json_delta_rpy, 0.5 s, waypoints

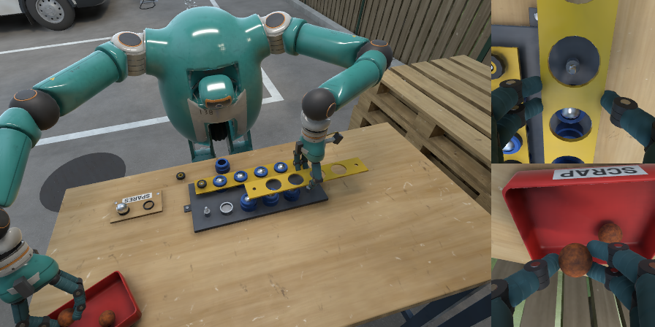R 674 -410 932, 37 18 -91, -43 90 0, 22, tips 0 -20 144, 12 21 147, -12 19 146. L 462 190 937, -2 1 -100, 100 1 -2, 52, tips 0 34 145, 12 -35 146, -12 -35 146. Base. Camera 924 -73 1493, -70 14 -70, 24 97 -5

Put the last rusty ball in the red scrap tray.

{"right": {"position": {"x": -10.1, "y": -4.9, "z": -35.0}, "rotation": {"roll": -2.6, "pitch": 5.5, "yaw": -2.2}, "grip": 0.06, "thumb": {"thumb_x": 0.0, "thumb_y": 21.0, "thumb_z": -9.0}, "index": {"index_x": 0.0, "index_y": -21.0, "index_z": -8.0}, "middle": {"middle_x": 0.0, "middle_y": -18.0, "middle_z": -7.0}}, "left": {"position": {"x": -0.2, "y": 0.0, "z": 0.6}, "grip": 0.29, "thumb": {"thumb_x": 0.0, "thumb_y": -29.1, "thumb_z": -9.1}, "index": {"index_x": 0.0, "index_y": 25.5, "index_z": -6.5}, "middle": {"middle_x": 0.0, "middle_y": 25.0, "middle_z": -6.0}}, "base": {"forward": 0.1, "left": 0.0, "turn_left": 0.0}}
